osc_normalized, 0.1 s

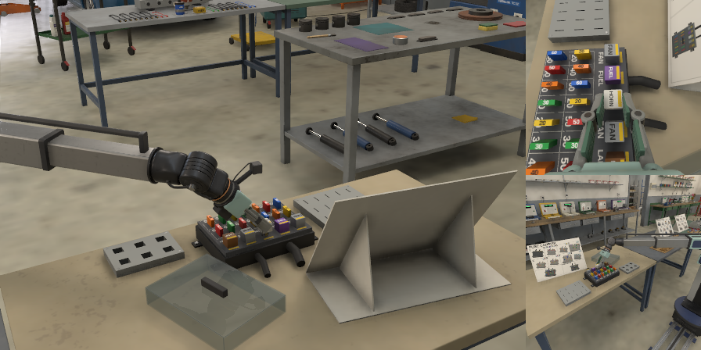R 846 -692 88, 67 -1 -75, -2 -100 0, 27. Base. Camera 234 -1824 812, 44 80 -42, 87 -49 -2

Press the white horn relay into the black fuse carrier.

[0.000, 0.000, -0.014, 0.000, 0.000, 0.000, 0.99, 0.000, 0.000, 0.000]
